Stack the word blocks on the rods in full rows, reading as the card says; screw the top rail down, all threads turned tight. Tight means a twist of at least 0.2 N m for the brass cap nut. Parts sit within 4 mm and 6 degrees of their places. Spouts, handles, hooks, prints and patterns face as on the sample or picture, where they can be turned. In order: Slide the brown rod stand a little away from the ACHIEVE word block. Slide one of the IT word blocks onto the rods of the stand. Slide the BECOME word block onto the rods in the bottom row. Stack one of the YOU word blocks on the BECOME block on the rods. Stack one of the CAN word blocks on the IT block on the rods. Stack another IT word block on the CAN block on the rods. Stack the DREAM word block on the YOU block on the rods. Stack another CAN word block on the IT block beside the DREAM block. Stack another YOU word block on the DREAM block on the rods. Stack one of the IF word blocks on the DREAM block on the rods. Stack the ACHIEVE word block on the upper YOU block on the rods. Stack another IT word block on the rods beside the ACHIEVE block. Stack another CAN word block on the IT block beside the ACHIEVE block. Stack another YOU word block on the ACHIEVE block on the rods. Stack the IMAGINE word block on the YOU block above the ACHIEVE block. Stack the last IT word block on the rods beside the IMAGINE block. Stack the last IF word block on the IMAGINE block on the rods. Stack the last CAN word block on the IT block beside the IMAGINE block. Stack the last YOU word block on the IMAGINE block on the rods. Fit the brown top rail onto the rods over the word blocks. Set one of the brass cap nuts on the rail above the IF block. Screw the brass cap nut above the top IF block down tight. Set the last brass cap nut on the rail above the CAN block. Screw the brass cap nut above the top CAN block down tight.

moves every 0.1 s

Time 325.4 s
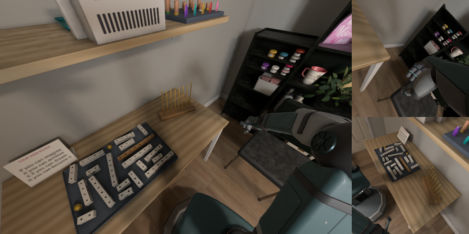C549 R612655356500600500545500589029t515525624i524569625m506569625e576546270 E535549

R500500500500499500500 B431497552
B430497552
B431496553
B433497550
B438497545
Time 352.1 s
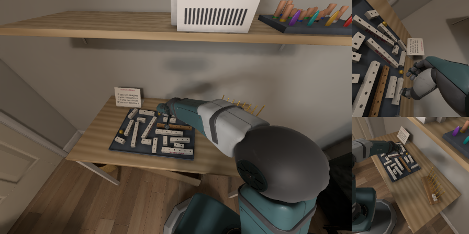C549 R485633368521591536419496558034t515523624i524571625m506571626e535544264 E535549

R446518488505482494500
R446519487505483494500
R446519486506483495500
R446520485506483495500
R446519484506483495500
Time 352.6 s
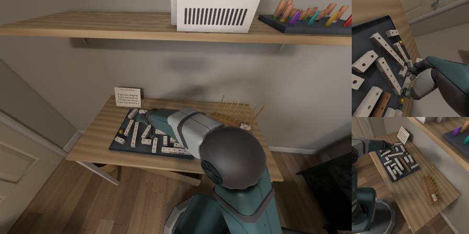C549 R457643362517585550405501530034t515523624i524571625m506571626e523550269 E535549

R447519484506483495500
R451518484506485495500
R457517485505486496500
R467517487504490497500
R477517491503493498500
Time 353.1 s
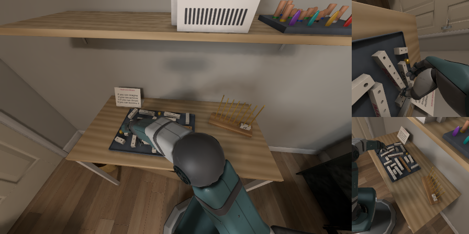C549 R436652356510579561401507508034t515523624i524571625m506571626e511558271 E535549

R487514494502496499500
R494510497
R498506498
hold
hold
hold
